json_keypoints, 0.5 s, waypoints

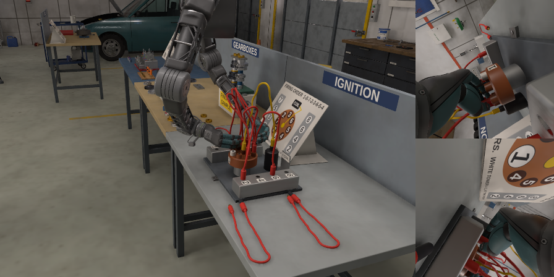R -208 108 881, 48 86 -15, -87 48 -5, 12, tips 11 33 124, 16 61 126, 4 61 125, -12 56 122. L -105 233 928, -97 -12 -19, 14 -99 -5, 8, tips 13 -37 124, 24 -59 125, 4 -61 126, -13 -57 122. Base. Camera 101 1534 1500, -6 -92 -39, -100 6 2
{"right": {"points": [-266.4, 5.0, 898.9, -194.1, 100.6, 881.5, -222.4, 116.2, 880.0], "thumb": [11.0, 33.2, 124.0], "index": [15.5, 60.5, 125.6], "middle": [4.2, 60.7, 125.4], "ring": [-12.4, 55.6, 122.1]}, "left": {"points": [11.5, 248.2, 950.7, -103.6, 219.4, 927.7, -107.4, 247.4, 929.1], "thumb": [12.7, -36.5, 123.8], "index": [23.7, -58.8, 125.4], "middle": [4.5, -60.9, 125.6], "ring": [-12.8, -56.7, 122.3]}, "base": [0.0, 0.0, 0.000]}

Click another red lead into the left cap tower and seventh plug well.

{"right": {"points": [-264.8, 5.2, 903.4, -197.9, 103.7, 885.3, -215.4, 113.3, 884.1], "thumb": [19.2, 68.4, 108.0], "index": [19.4, 37.4, 116.3], "middle": [4.7, 49.1, 120.4], "ring": [-12.5, 53.7, 121.3]}, "left": {"points": [10.4, 249.0, 955.6, -105.1, 224.0, 932.2, -107.8, 243.8, 932.9], "thumb": [19.9, -70.6, 106.7], "index": [19.5, -39.6, 116.5], "middle": [4.7, -49.4, 120.4], "ring": [-11.8, -49.7, 119.5]}}
